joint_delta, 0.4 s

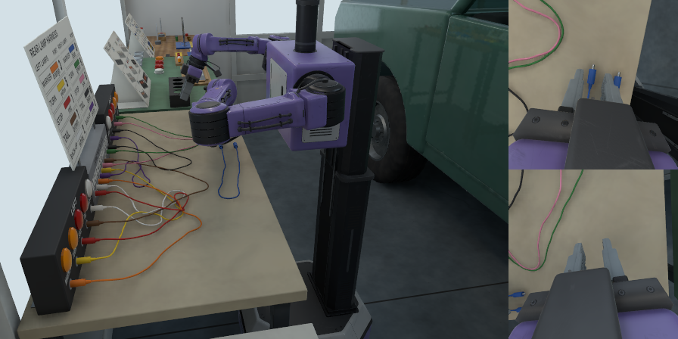R joints 102 111 85 136 -73 -89 53, 398 -412 119, 42 0 -91, -1 -100 0, 30. L joints 87 13 84 119 -87 -67 38, 291 -149 55, 0 -50 -87, -100 0 0, 30. Torso joints 717. Base. Camera 433 1210 626, -17 -87 -46, -98 19 0

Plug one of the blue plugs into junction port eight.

R500500501500501499500500 L463496468485442524493500 B500500500
